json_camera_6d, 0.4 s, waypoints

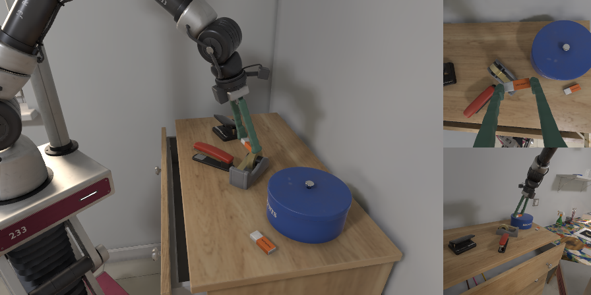R 69 -18 754, 28 77 58, 40 46 -80, 60. Camera 1452, 0 -87 -49
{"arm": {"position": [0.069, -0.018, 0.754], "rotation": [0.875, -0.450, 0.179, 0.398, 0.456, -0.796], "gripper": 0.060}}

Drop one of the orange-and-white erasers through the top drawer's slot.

{"arm": {"position": [-0.036, 0.040, 0.664], "rotation": [0.938, -0.328, 0.112, 0.265, 0.469, -0.843], "gripper": 0.051}}
